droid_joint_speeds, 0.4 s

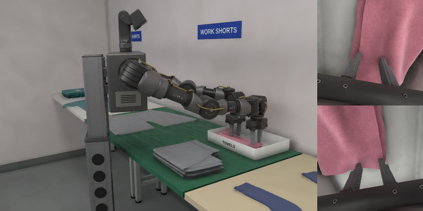R joints 58 -7 -2 36 -33 -94 -73, 698 -135 41, 0 0 -100, 93 38 0, 37. L joints 62 -16 -10 26 -58 -88 8, 641 6 38, -1 0 -100, -93 -37 0, 41. Torso joints 746. Base. Camera 1 -1516 566, 13 97 -21, 99 -14 -3

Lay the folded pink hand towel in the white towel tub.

[0.01, 0.00, -0.01, -0.03, 0.02, 0.02, -0.01, 0.66, 0.01, 0.00, -0.01, -0.02, 0.03, 0.01, -0.02, 0.66, 0.000, 0.000, 0.000, 0.000]
